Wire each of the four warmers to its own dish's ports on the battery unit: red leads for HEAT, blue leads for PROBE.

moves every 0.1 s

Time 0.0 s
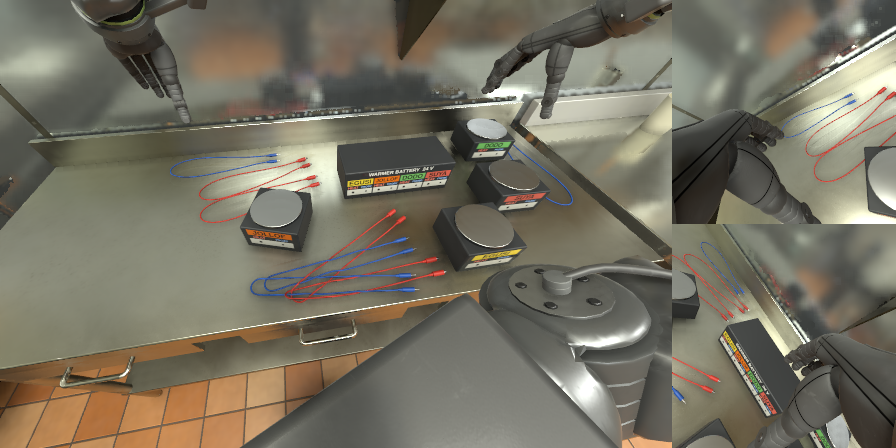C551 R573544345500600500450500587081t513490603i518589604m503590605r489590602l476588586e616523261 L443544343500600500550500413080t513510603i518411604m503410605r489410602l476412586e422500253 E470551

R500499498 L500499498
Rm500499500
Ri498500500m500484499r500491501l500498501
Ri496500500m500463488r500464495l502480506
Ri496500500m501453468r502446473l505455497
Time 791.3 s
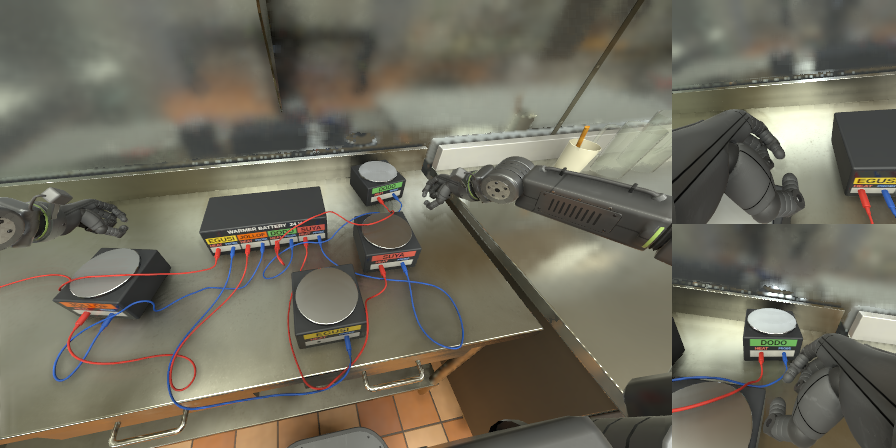C545 R560602369447585507512499599010t514523591i515556592m505537563r492534555l482533549e620554279 L392592339546584528552500414009t514476591i514445592m505464562r492466556l482467550e373550232 E490545

hold
hold
hold
hold
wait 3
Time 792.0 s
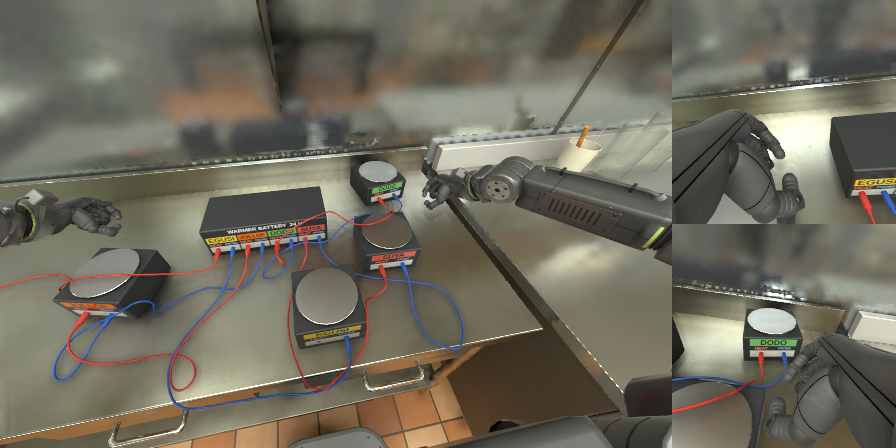C545 R560602369447585507512499599010t514523591i515556592m505537563r492534555l482533549e620554279 L391590338547584528549502413009t514476591i514445592m505464562r492466556l482467550e373550230 E490545

R501499499 L501500499
R502499499 L502500499
hold
hold
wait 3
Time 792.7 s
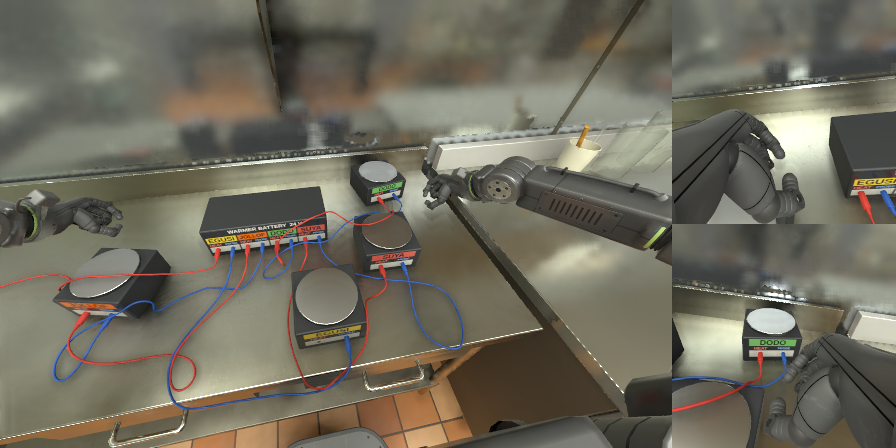C545 R560602369447585507512499599010t514523591i515556592m505537563r492534555l482533549e620554278 L391591338546584528549502413009t514476591i514445592m505464562r492466556l482467550e373550230 E490545

B500504501
B500511503
R498499498 B501517504
L496501498500500499500 B501522505
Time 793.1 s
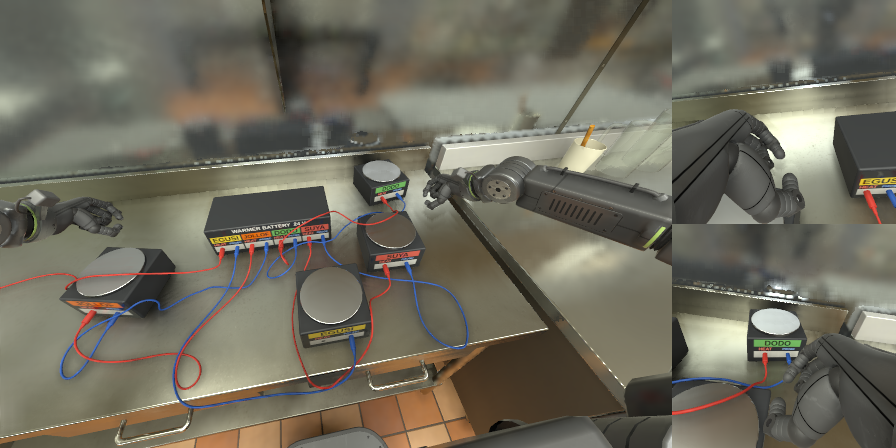C545 R560602369447585507512499599010t514523591i515556592m505537563r492534555l482533549e619554278 L391590338546584528549503413009t514476591i514445592m505464562r492466556l482467550e371550230 E490545

L496501498 B501528506
B501534507
B501538508
B501543509
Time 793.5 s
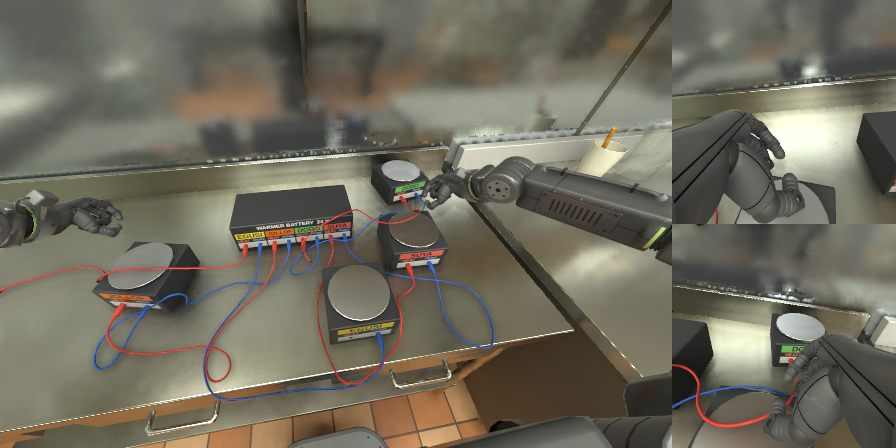C545 R560602369447585507512499599010t514523591i515556592m505537563r492534555l482533549e620554278 L391591338547584528549502413009t514476591i514445592m505464562r492466556l482467550e372550230 E490545

B502548511
B502552512
B501555512
B501559512
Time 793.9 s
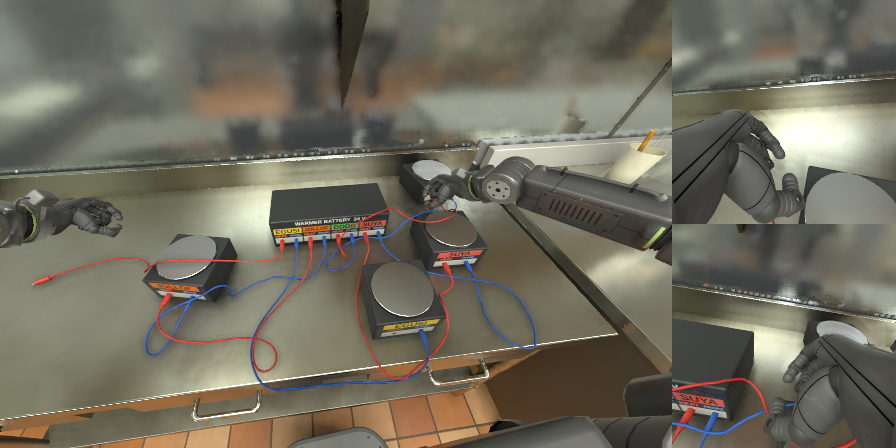C545 R560602369447585507512499599010t514523591i515556592m505537563r492534555l482533549e616554278 L391591338547584528549502413009t514476591i514445592m505464562r492466556l482467550e369550229 E490545

B502563513
B502565515
B502567515
B502569515
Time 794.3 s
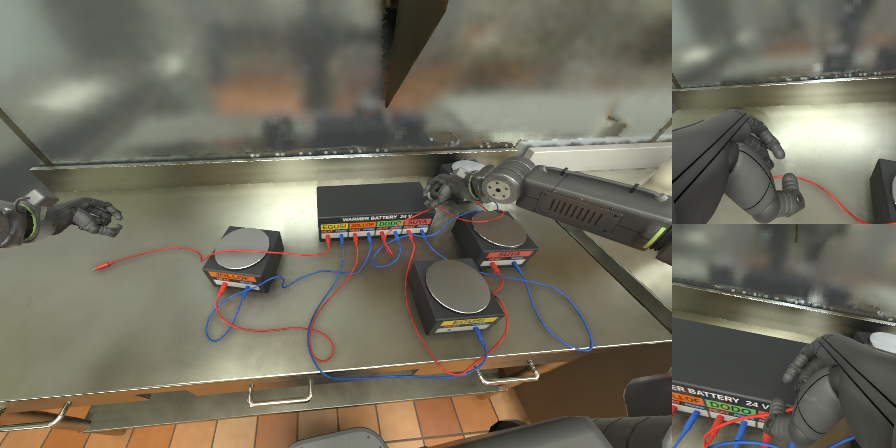C545 R560602369447585507512499599010t514523591i515556592m505537563r492534555l482533549e620554278 L391591338547584528549502413009t514476591i514445592m505464562r492466556l482467550e372550230 E490545

B502571515
B501571516
B501572516
B502572516
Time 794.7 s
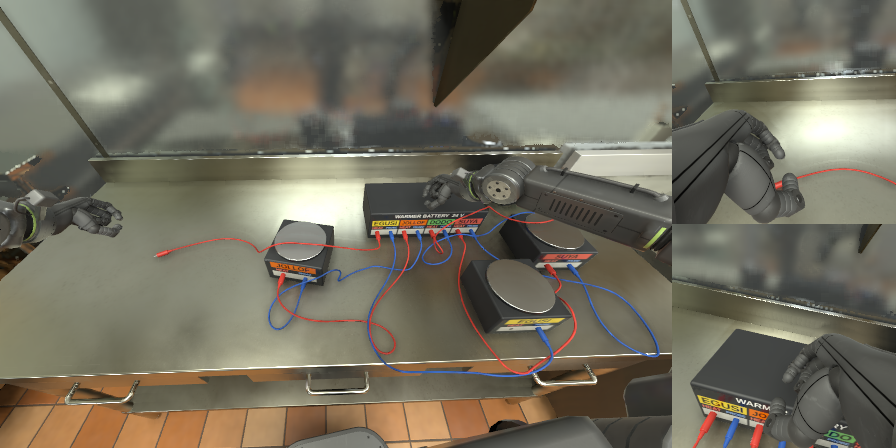C545 R560602369447585507512499599010t514523591i515556592m505537563r492534555l482533549e616554278 L391591338547584528549502413009t514476591i514445592m505464562r492466556l482467550e369550229 E490545

B502571515
B502570515
B502569515
B502566515
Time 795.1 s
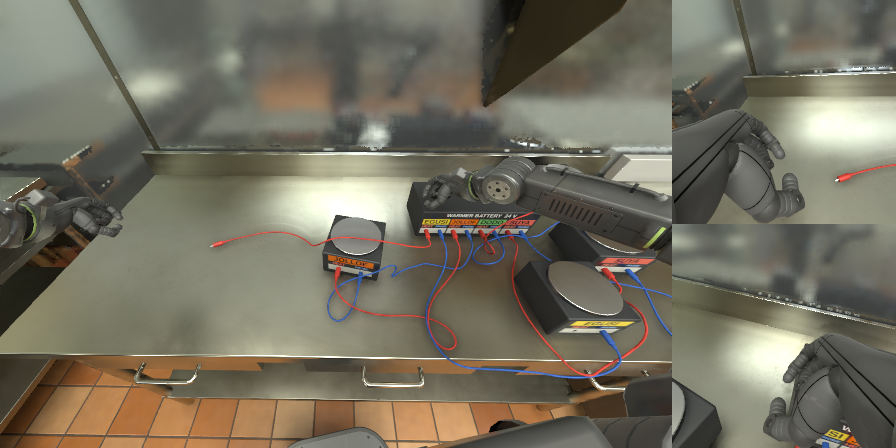C545 R560602369448585507512499599010t514523591i515556592m505537563r492534555l482533549e620554278 L391591338547584528549502413009t514476591i514445592m505464562r492466556l482467550e373550230 E490545

B501564514
B501561513
B502558512
B502554512
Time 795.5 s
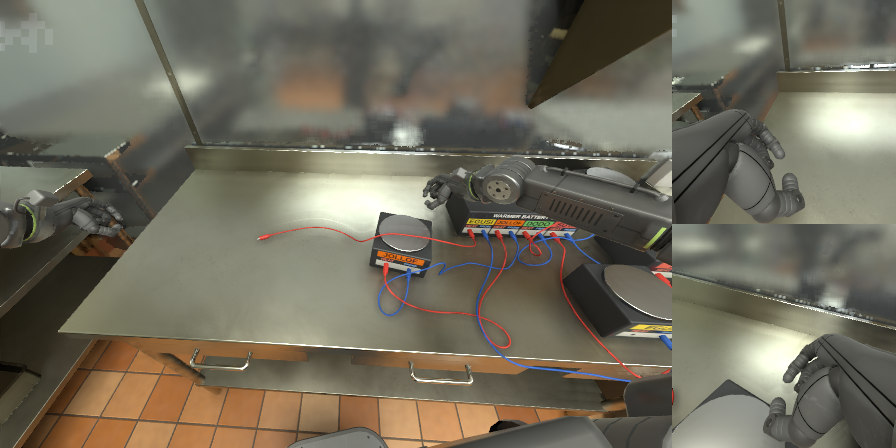C545 R560601369448585507512499599010t514523591i515556592m505537563r492534555l482533549e621554278 L391591338547584528549502413009t514476591i514445592m505464562r492466556l482467550e373550231 E490545

B501551511
B501546510
B501542509
B501537508
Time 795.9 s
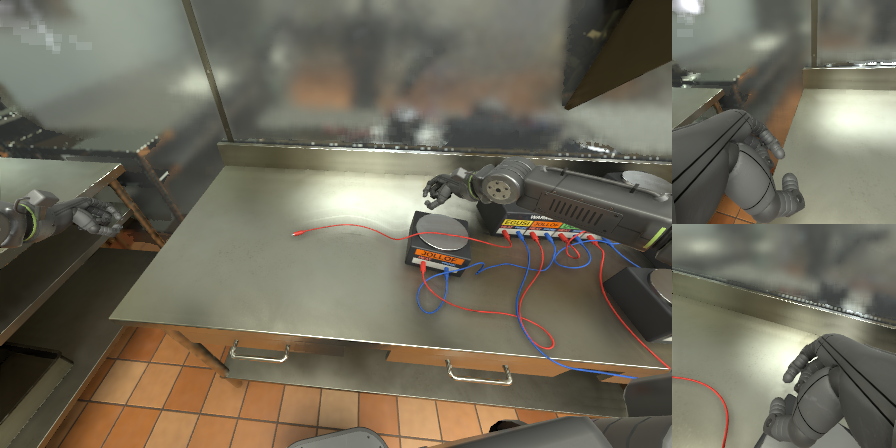C545 R560601369448585507512499599010t514523591i515556592m505537563r492534555l482533549e621554278 L392591338547584528549502413009t514476591i514445592m505464562r492466556l482467550e373550230 E490545

B501531507
B501525506
B501520505
B501515503
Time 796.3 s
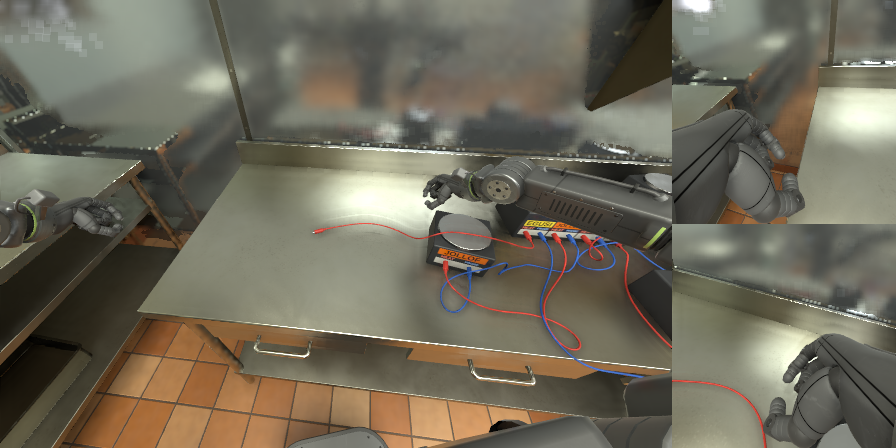C545 R561602369448585507512499599010t514523591i515556592m505537563r492534555l482533549e621554278 L392591338547584528549502413009t514476591i514445592m505464562r492466556l482467550e373550231 E490545

B500509502
hold
hold
hold
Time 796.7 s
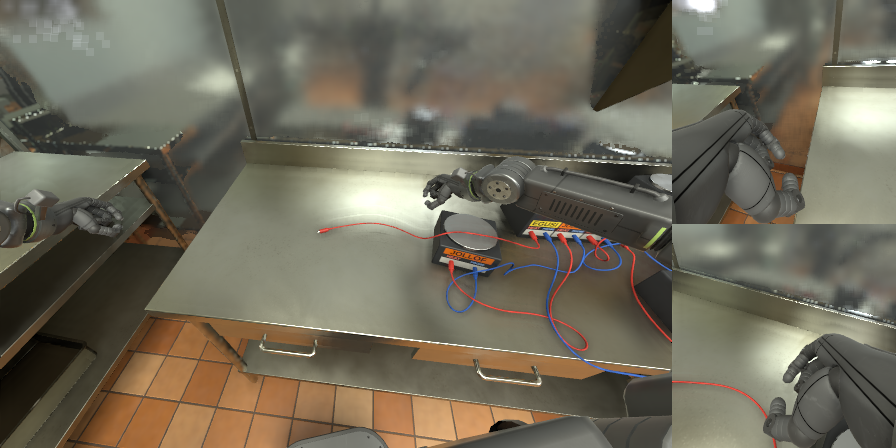C545 R560601369448585507512499599010t514523591i515556592m505537563r492534555l482533549e621554278 L392591338547584528549502413009t514476591i514445592m505464562r492466556l482467550e373550231 E490545

hold
hold
hold
hold
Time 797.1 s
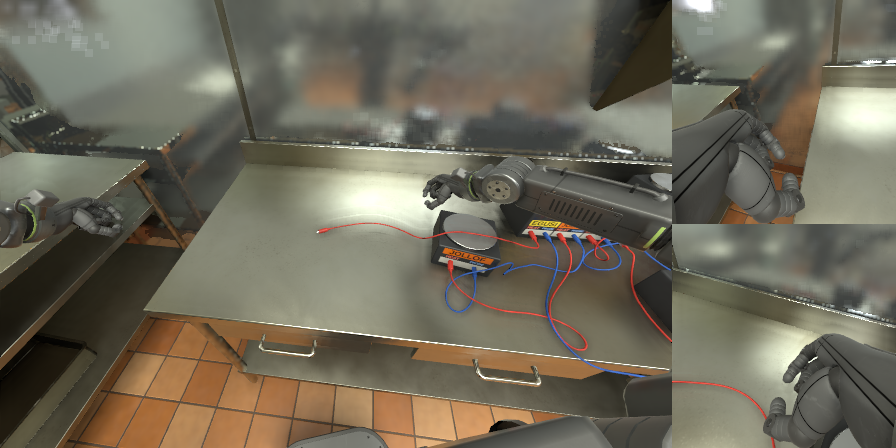C545 R560602369447585507512499599010t514523591i515556592m505537563r492534555l482533549e620554278 L391591338547584528549502413009t514476591i514445592m505464562r492466556l482467550e373550230 E490545

hold
hold
R490512501500498500500
R478526504500495499500
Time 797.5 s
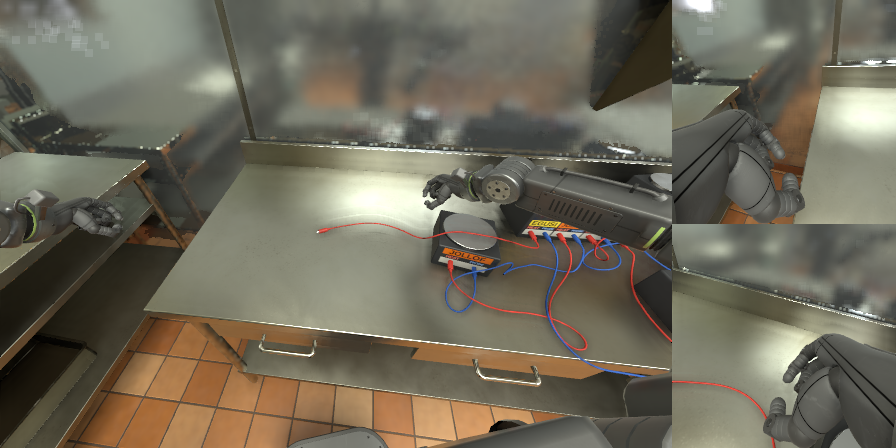C545 R560602369447585507511499599010t514523591i515556592m505537563r492534555l482533549e620554279 L391591338547584528549502413009t514476591i514445592m505464562r492466556l482467550e372550230 E490545

R463541508500492498500
R451549511500489498500
R438547512500487498500
R429539513500485497500e453514549
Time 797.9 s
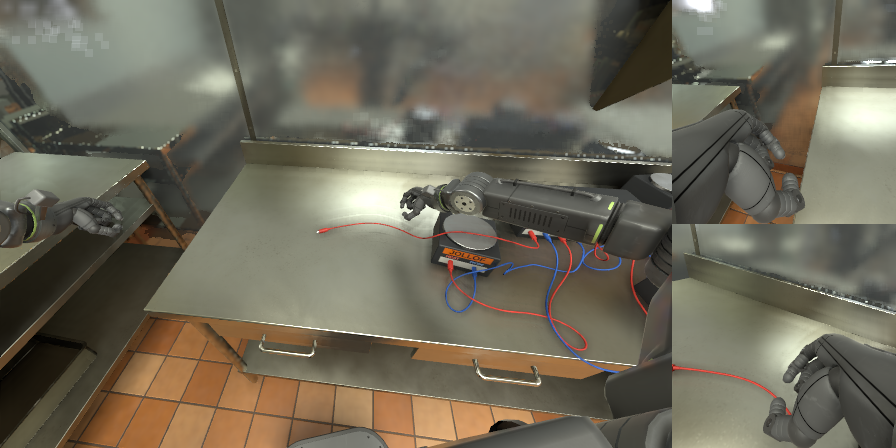C545 R546616372449586501501499600010t514523591i515556592m505537563r492534555l482533549e612558290 L391591338547584528549502413009t514476591i514445592m505464562r492466556l482467550e373550230 E490545

R422524514500484497500e447509548
R418513515500483497500e440506547
R416508516501482497500
R417510515501482497500
